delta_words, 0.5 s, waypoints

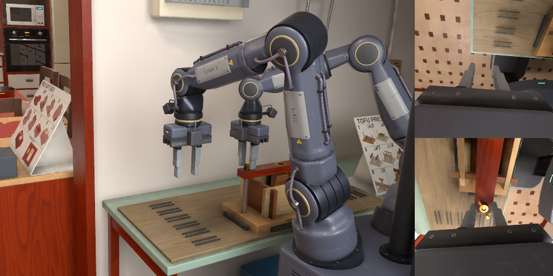R 136 405 1272, 1 100 0, 68 -1 -74, 31. L -35 369 1071, 0 100 0, 85 0 53, 37. Base. Camera 1402, 1 25 97, 100 -5 0

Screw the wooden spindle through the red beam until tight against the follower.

R right 62 up 61 away 29 tipaway 0 L right 35 up 16 away 53 B500500500
